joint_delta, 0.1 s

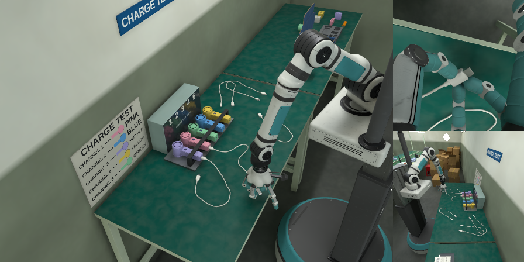R joints -65 45 115 -1 19 4, 253 411 27, 1 0 -100, 48 88 1, 15, tips 0 -16 132, 94 -31 142, 9 13 132, -9 12 132, -95 -31 142. Torso joints 759. Base. Camera -248 1257 1218, 53 -54 -65, -75 -65 -7

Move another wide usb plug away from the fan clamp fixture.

R478522443502541564486t500507496i496501502m497493495r503494495l505502502
